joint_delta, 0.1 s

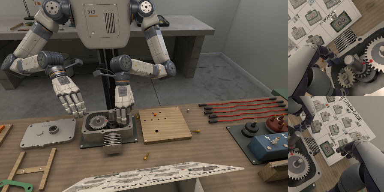R joints 28 43 -40 127 28 -61 22, 517 -116 168, 34 8 -94, 76 56 32, 96, tips 15 -12 123, 21 106 124, 4 106 125, -13 107 122, -28 104 102. L joints 33 19 -49 114 10 -97 50, 512 58 106, -1 2 -100, -100 2 1, 56, tips 15 -12 124, 24 -81 125, 6 -85 126, -10 -41 65, -22 -39 58. Torso joints 784. Base. Camera 991 64 604, -76 14 -63, 16 99 3

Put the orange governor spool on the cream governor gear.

Rt500500500i500500500m500500500r500500500 L501499500500501497499498t500500500i500499500m500503500r500501502l500500500 B500500500
